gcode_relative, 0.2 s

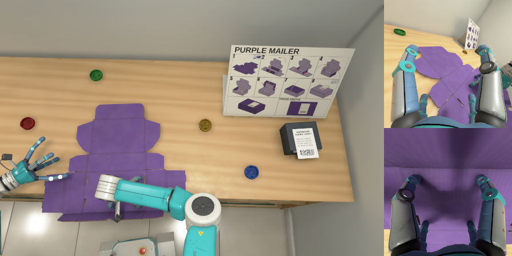R 418 -107 834, 5 -1 -100, 77 63 3, 126, tips 0 -70 123, 70 0 123, 0 69 123, -70 0 123. L 557 111 934, 47 -86 -20, -17 -31 94, 126, tips 0 74 123, 74 0 122, 0 -75 122, -74 0 123. Base. Camera 275 -328 1845, 33 -5 -94, -14 -99 1

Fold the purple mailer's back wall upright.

T1 G91 G1 X-1.4 Y-0.1 Z1.2 A-0.5 B-8.4 C-0.2 S125.1
T2 G91 G1 X0.7 Y-0.3 Z-16.5 A-5.5 B-1.0 C0.3 S126.1
